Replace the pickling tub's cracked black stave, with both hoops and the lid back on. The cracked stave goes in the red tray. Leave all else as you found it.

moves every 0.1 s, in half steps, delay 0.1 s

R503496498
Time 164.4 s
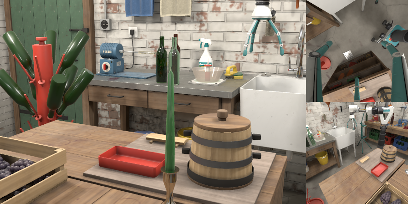C513 R615538656500600500512500401175t500404700i583548700m417548700e702479681

B500497503
B499490509
B498480519
R500502504 B497470529
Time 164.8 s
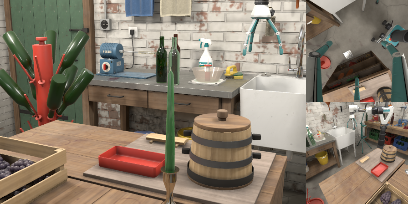C513 R613537655500600500514500401175t500404700i583548700m417548700e700479683

B496461537
B495454544
B495448550
B495444554
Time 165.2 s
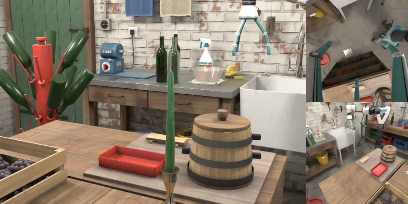C513 R599538660500600500525500403175t500404700i583548700m417548700e685479695

B496442557
B496441558
B496442557
B495444554
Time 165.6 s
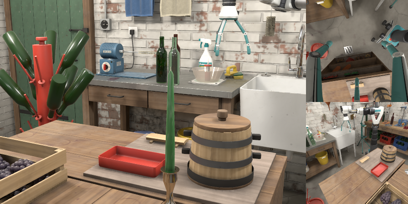C513 R578538663500600500541500409175t500404700i583548700m417548700e657479711

B496448550
B496454545
B497462538
B497471529
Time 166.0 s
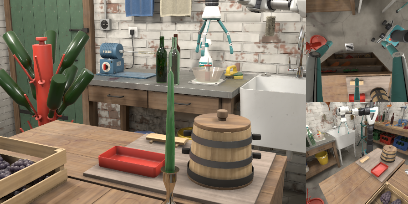C513 R559538662500600500554500416175t500404700i583548700m417548700e630480721

B498480520
B498489510
B500495504
B503493505
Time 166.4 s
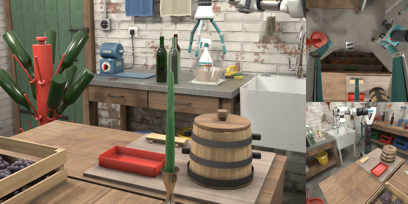C513 R553538661500600500558500419175t500404700i583548700m417548700e618480724

B506485511
B508475517
B511467522
B513460527
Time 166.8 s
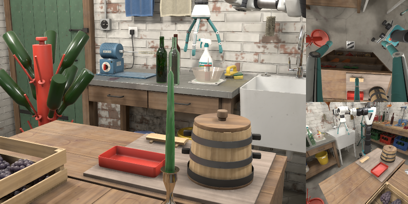C513 R547537658500600501561501421175t500404700i583548700m417548700e610480725

B516455532
B518451536
B520447539
B522444541
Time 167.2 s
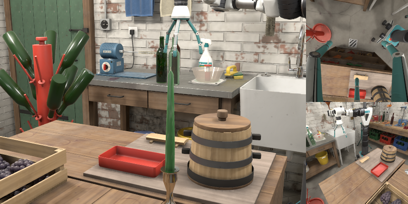C513 R523538656500600500568500427175t500404700i583548700m417548700e583479727

B523442543
B523440544
B523439544
B523440543
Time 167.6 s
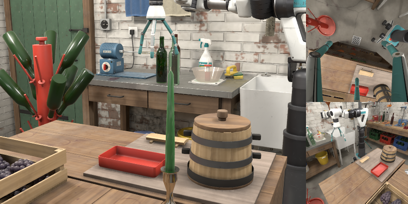C513 R496538646500600500577500436175t500404700i583548700m417548700e547479725

B522442542
B521445541
B520448538
B518453534
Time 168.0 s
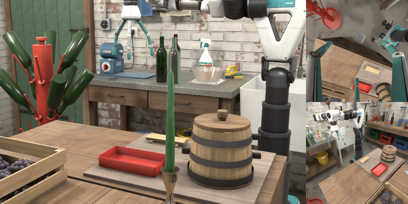C513 R471538634500600500585500447175t500404700i583548700m417548700e511480718

B515459530
B512466525
B510472520
B507480515
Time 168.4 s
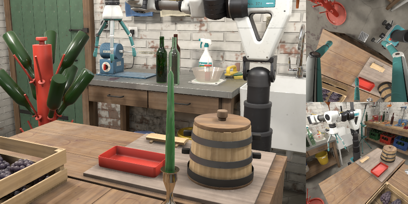C513 R454538624500600500589500454175t500404700i583548700m417548700e485480710

B504488509
hold
hold
hold
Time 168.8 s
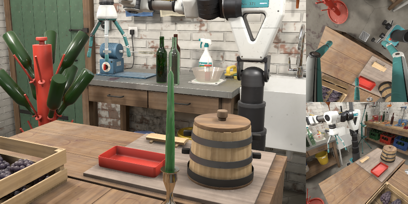C513 R451538621500600500590500456175t500404700i583548700m417548700e477480707

hold
hold
hold
hold
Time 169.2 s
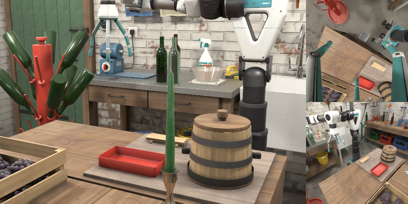C513 R451538620500600500590500456175t500404700i583548700m417548700e477480707

hold
hold
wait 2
Rt500494497i505503497m495503497
Rt500485492i513508492m487508492
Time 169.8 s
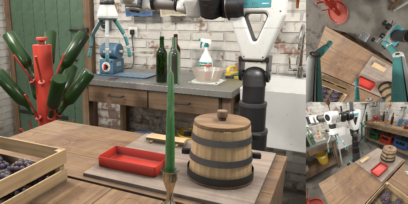C513 R451538621500600500590500456175t500404700i583548700m417548700e477479708

Rt500477487i520512486m480512486
Rt500478487i519511486m481511486
Ri513507490m487507490
Ri506503495m494503495
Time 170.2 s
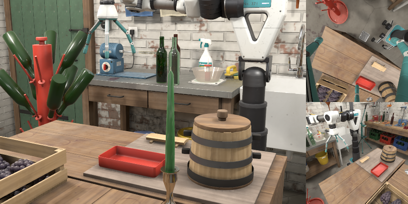C513 R451538621500600500590500456175t500378685i604560685m396560685e477479708

hold
Rt500500499
R508498495t500504501i497498501m503498501
R527502471500494500500t500510504i491495505m509495505
R551506439500488500500t500513508i489494508m511494508
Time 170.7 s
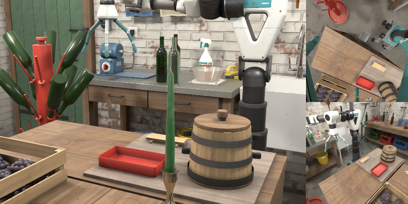C513 R451538621500600500590500456175t500376683i607562682m393562682e477480707

R575510405500480500500t500512508i490494508m510494508
R590514381500476500500t500507504i490494508m510494508
R600514370500472500500t500507504i495497504m505497504
R605514367500472500500i496498503m504498503
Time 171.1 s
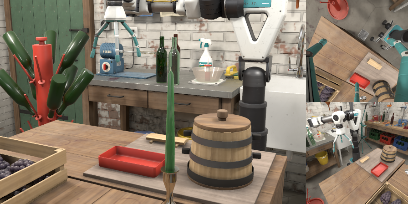C513 R462540606500600500594500465175t500391692i594554692m406554692e472485695

R606514369500472500500t500505502i495497502m505497502e476552361
R604516370500474500500t500516505i479488507m521488507
R603514368498474501500t500503501i495497502m505497502e495528358
R603514368497474499500t500513505i484491506m516491506e504506360
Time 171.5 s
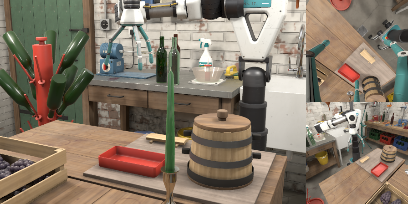C513 R480543583500600501598500481175t500400695i585549696m415549696e467496669

R604514370497472499500t500499502i504503501m495503501e511492365
R604514370500472500500t500495500i508505499m492505499e521482361
R604516370498472501500t500487495i515509494m485509494e531488362
R602514369498474501500e542496362
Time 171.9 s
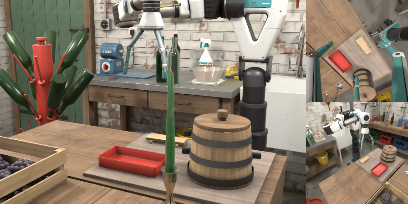C513 R498546560500600501600500498175t500404699i581547700m418547700e469496643

R603516371497474499500t500496498e553508367
R603514371497474499500e565510367
R604516370497474499500e576508369
R603516368498474501500
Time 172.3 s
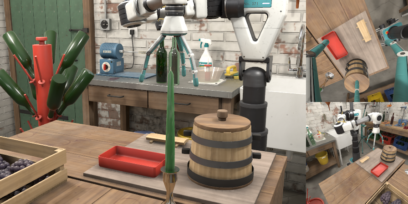C513 R515549536500600501599500514175t500395695i590552695m409552695e478496617

R603516371498474501500
R600516375498476501500
R591520385497482499500
R577522401497488499500
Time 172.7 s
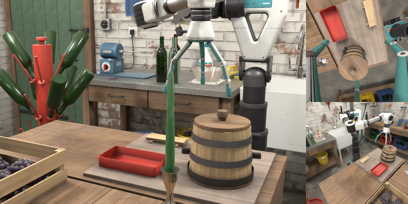C513 R533553513500600501595500530175t500395695i590552695m409552695e496496594

R560520426
R542514450
R523508473
R511502488
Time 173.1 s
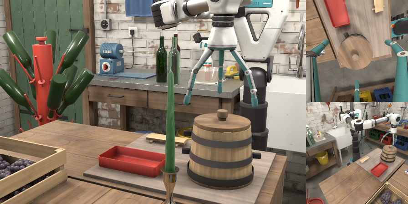C513 R545556498500600501594499535175t500395695i590552695m409552695e511496582

R505500497498500501500
R503498501
hold
hold
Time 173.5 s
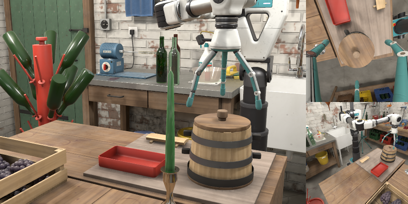C513 R546557496500600500594500535175t500395695i590552695m409552695e512496581

hold
hold
R504496502
R505496504
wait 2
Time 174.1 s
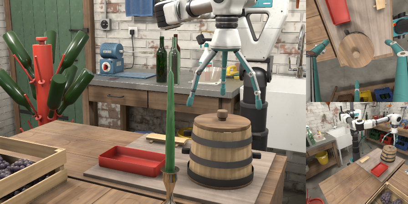C513 R546557496500600500594500535175t500395695i590552695m409552695e512496581

hold
R503530501
R502562499e502526503
R500592500
R502598499
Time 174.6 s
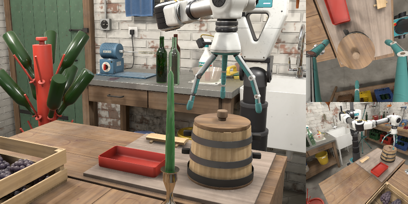C513 R546562496500600500594500535175t500395695i590552695m409552695e512498581

R501590502
R504570502
R504542502
hold
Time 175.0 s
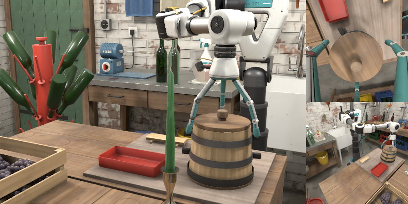C513 R546578496500600501594500535175t500395695i590552695m409552695e513506582

hold
hold
Rt500504502i498498502m503498502
Rt500510505i493496505m508495505
Rt500513504i490494504m511494504
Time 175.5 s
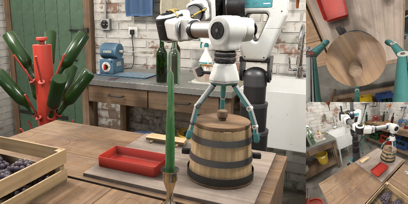C513 R546580496500600500594500535175t500396696i590552695m410552695e514507583

Rt500511502i489494503m510494503
Rt500511500i490495501m509495501
Rt500498500i490494500m509495500
Rt500508503i491495503m511493504
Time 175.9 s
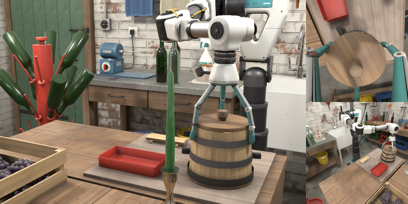C513 R546580496500600500594500535168t500409699i577545700m421546699e514507583

Rt500518505i481489506m522487506
R501496502t500528505i473485507m530483507
R503494501i472485506m530482506
R504490502t500524505i472484505m530481506
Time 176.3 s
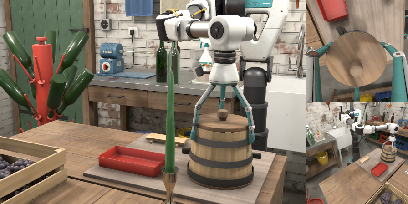C513 R546580496500600500594500535165t500410700i576544701m423545700e514507583

R506486501m531480506
R504482502
R504480502
Rt500522504m530480505
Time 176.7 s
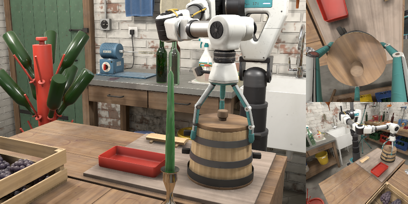C513 R546580496500600501594499535164t500411700i575544701m423546700e514507583

hold
hold
R503500501
R504492502
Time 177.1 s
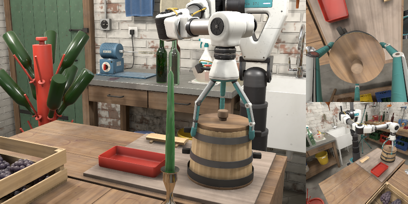C513 R546578496500600500594500535164t500412700i575544701m423546700e513506582

R504466502
R503432501
R501402502
R497388507e489444498
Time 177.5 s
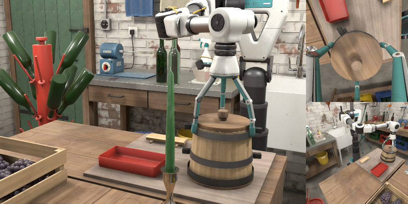C513 R546573496500600500594500535164t500412700i575544701m422546700e513504582

R477392527500502500500e465444515
R451408550500504500500
R418444580500506500500
R396480601500508500500
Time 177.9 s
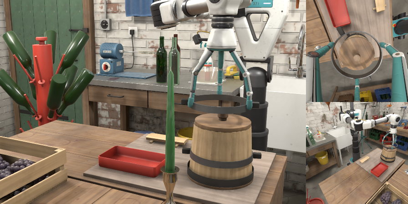C513 R542555500500600500594500534164t500412700i575544701m422546700e507495585

R384512612502510499500
R383528615502510499500i472485504m530479505
R388540614503508501500
R388546611501508502500e424522622
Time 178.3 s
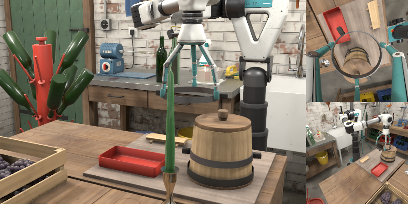C513 R522555518500600499596500529164t500412700i575544701m422546700e488498603

R390548610501508502500e433518626
R389550609502510499500e441512630
R390550610502510499500
R387550610503510501500i474484505m531480506
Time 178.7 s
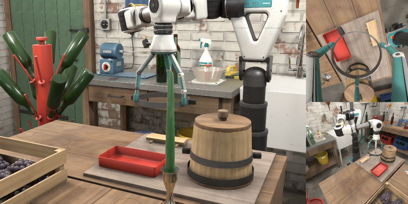C513 R502564537500600499597500524164t500412700i575545701m422545700e475501625

R388552611501508502500
R389552609501508502500
R391558607501508502500
R392562606501510502500
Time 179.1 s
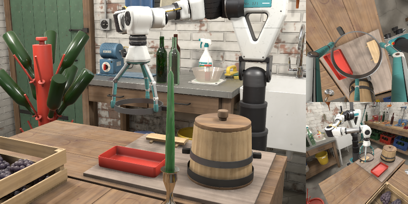C513 R481574557500600500598500518164t500412700i575544701m422545700e469503648

R394570605500510500500
R396574601500510500500e500492593
R402580595500508500500e502492574
R416586584501506502500
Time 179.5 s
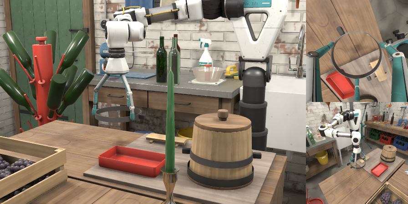C513 R462587575500600500599500513164t500412700i575544701m422545700e468502666

R444592557
R473592532
R495576510
R501554502
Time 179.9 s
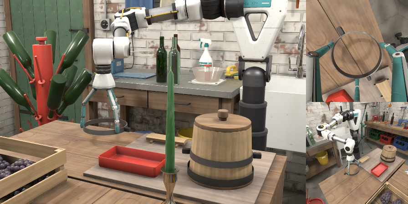C513 R450603586500600501599499510164t500412700i575544701m422545700e468504672

R503528501
hold
hold
hold
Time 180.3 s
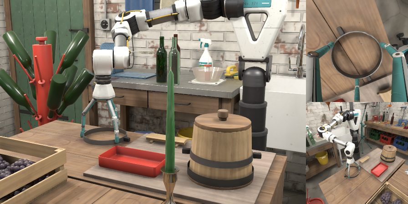C513 R449611587500600501599500510164t500412700i575544701m422545700e469507671

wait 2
R503494501
hold
Rt499522504m532479505
R504494500
Rt499522504i474485504
Rt499522504
Rt499522504
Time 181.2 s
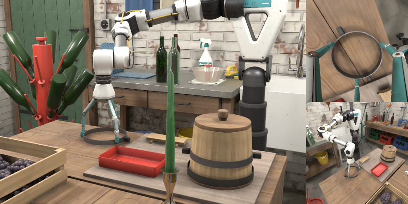C513 R449611586500600501599500510164t500412700i575544701m422546700e469507671

R503498501t499511502i487493503m516489504
Rt500499500i500500501m500499500
R503500501i501500500m499500500
Rt500499500i501501500m499501500
Rt500499500i501501500m499501500
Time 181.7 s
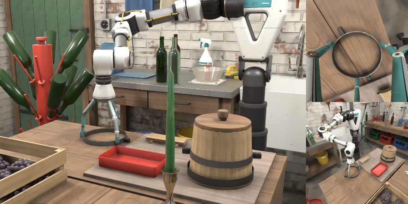C513 R449611586500600501599500510168t500410700i577545701m421546699e469507671

R503496501t500498500i502501500m498501500
R503492501t500490498i508504497m493504498
R503486501t500486494i513507493m488506494
R501466502t500483491i517509490m485508491
R503438501t500483488i517509487m484509487
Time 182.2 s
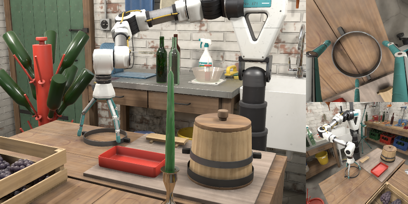C513 R449610586500600501599500510175t500397695i587551696m411551696e469507671

R508404497t500486491i513507490m488507490
R517372489
R527358478i504502497
R536358470e494464494
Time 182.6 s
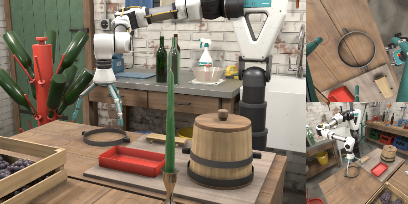C513 R451593585499600500599501510175t500381685i602559685m397559685e468502674

R541380467
R539408468
R532440472
R520468483
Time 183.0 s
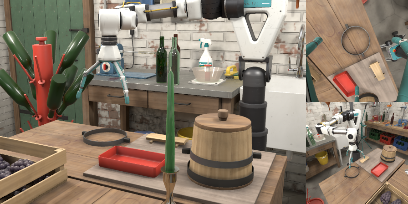C513 R457573579499600500599501510175t500381685i604560684m397560684e467497671

hold
R506494498
hold
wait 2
R526486481495498508500
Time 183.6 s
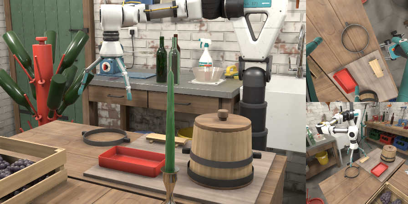C513 R459571578500600501599500510175t500381685i604560684m397560684e467497669

R554474458491492515500
R586458431486486526500
R606450414483484532500
R617446404480482536500
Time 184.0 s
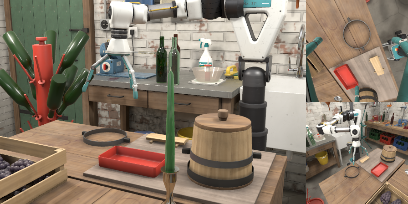C513 R465567571492600496599508514175t500381685i604560684m397560684e467497666

R621446399479480537500e509516402
R622448401480480539500e515514389
R624452400481480538500e524514373
R623456398482482540500e537516360
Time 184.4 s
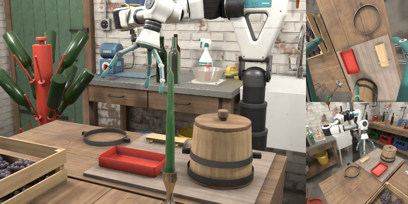C513 R484558553471594482592532522175t500381685i604560684m397560684e468500649

R624462397482482540500e550510352
R626468396484482541500e561474345
R627474398485484543500e569434345
R626480396484484546500e587402343
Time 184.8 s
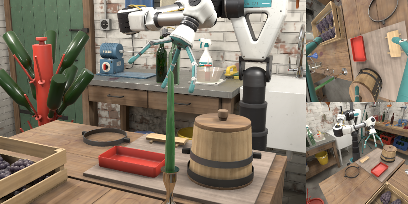C513 R505551534453582469578556527175t500381685i604560684m397560684e477501622

R623484396486484545500e613384343
R622488397486484545500
R618488399486486542500e642428372
R607498408489486538500e636468397
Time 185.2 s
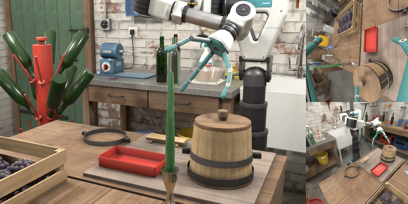C513 R525546514436563457557577528175t500381685i604560684m397560684e496484593

R593502419490490530500e622486420
R571512441494492520500
R551510458496494512500
R530510476497496507500
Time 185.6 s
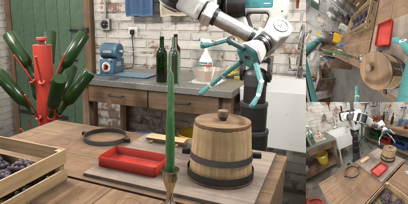C513 R542546499427547449539588526175t500381685i604560684m397560684e519481577

R517504489
hold
hold
R503498501
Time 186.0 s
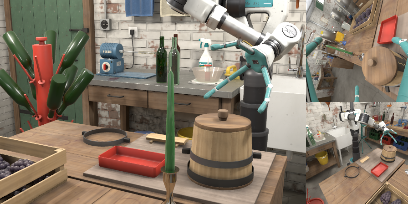C513 R545547495427544448536590525175t500381685i604560684m397560684e524482575

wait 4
R504500502
hold
hold
hold
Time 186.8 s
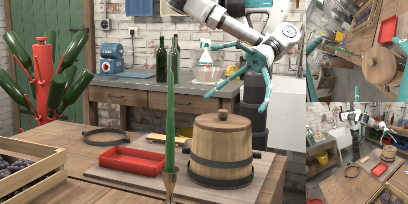C513 R545547495427544448536590525175t500381685i604560684m397560684e524482575

R494528494
R484558489
R480586487
R484596489
